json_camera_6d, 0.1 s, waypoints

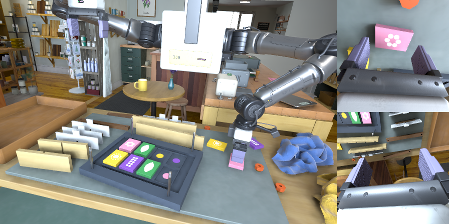R -259 -259 644, -6 92 39, -98 -13 17, 94. L 251 142 709, -6 92 39, -37 34 -86, 84. Base. Camera 454, 6 -92 -39
{"right": {"position": [-0.259, -0.259, 0.644], "rotation": [-0.210, 0.370, -0.905, -0.976, -0.132, 0.173], "gripper": 0.094}, "left": {"position": [0.251, 0.142, 0.709], "rotation": [0.925, 0.197, -0.324, -0.375, 0.345, -0.861], "gripper": 0.084}, "base": [0.000, 0.000, 0.000]}

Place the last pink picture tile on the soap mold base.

{"right": {"position": [-0.259, -0.258, 0.645], "rotation": [-0.210, 0.371, -0.905, -0.976, -0.132, 0.172], "gripper": 0.094}, "left": {"position": [0.251, 0.150, 0.712], "rotation": [0.923, 0.200, -0.328, -0.379, 0.342, -0.860], "gripper": 0.084}, "base": [-0.001, 0.000, 0.000]}
